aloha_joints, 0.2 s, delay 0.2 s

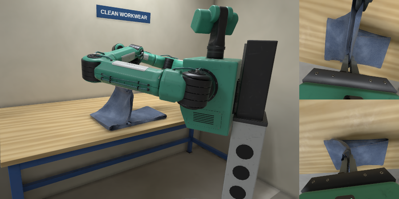R joints 92 31 -77 80 99 -101 -100, 659 -158 1005, -9 15 -98, -48 -87 -9, 5. L joints 96 9 -80 97 -94 99 58, 530 -80 1004, 18 0 -98, -49 -87 -9, 6. Torso joints 542. Base. Camera -89 949 1248, 41 -88 -25, -90 -43 5
[1.672, 0.149, -1.404, 1.696, -1.633, 1.729, 1.020, 0.06, 1.613, 0.544, -1.348, 1.394, 1.726, -1.762, -1.753, 0.04, 0.542, 0.000, 0.000, 0.000]

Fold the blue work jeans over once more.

[1.673, 0.145, -1.405, 1.692, -1.631, 1.731, 1.020, 0.04, 1.613, 0.547, -1.347, 1.394, 1.726, -1.762, -1.755, 0.02, 0.542, 0.001, 0.000, -0.006]
